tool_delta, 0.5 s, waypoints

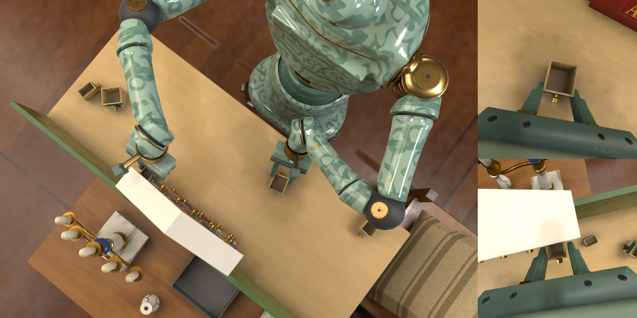R -228 1074 77, -22 93 -29, -79 1 61, 36. L 126 1309 77, -22 83 -52, -92 0 39, 47. Base. Camera 1335, 0 100 10, 100 0 0

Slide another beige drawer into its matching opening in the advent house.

R483500492499507500500 L508500488500500500490 B500500500
